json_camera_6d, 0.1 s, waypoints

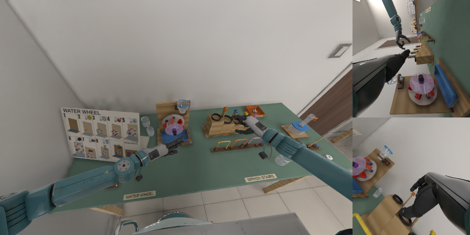R 307 35 612, -38 6 92, -37 -92 -9, 38, tips 15 10 124, 15 83 125, 7 44 74. L -61 127 601, 13 -28 95, -94 26 21, 30, tips 56 -104 74, 26 -144 97, 4 -153 102. Base. Head -6 46. Camera 1446, 0 -69 -72
{"right": {"position": [0.307, 0.035, 0.612], "rotation": [-0.847, 0.381, -0.370, -0.374, -0.923, -0.093], "gripper": 0.038, "thumb": [0.015, 0.010, 0.124], "index": [0.015, 0.083, 0.125], "middle": [0.007, 0.044, 0.074]}, "left": {"position": [-0.061, 0.127, 0.601], "rotation": [0.309, 0.924, 0.224, -0.942, 0.264, 0.209], "gripper": 0.030, "thumb": [0.056, -0.104, 0.074], "index": [0.026, -0.144, 0.097], "middle": [0.004, -0.153, 0.102]}, "base": [0.000, 0.000, 0.000], "head": [-0.104, 0.803]}

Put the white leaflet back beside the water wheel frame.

{"right": {"position": [0.307, 0.035, 0.611], "rotation": [-0.847, 0.381, -0.370, -0.375, -0.922, -0.093], "gripper": 0.039, "thumb": [0.015, 0.010, 0.124], "index": [0.015, 0.082, 0.125], "middle": [0.007, 0.044, 0.074]}, "left": {"position": [-0.070, 0.127, 0.562], "rotation": [0.437, 0.899, 0.026, -0.898, 0.435, 0.063], "gripper": 0.030, "thumb": [0.055, -0.103, 0.075], "index": [0.026, -0.144, 0.097], "middle": [0.004, -0.153, 0.102]}, "base": [0.000, -0.001, 0.000], "head": [-0.108, 0.805]}
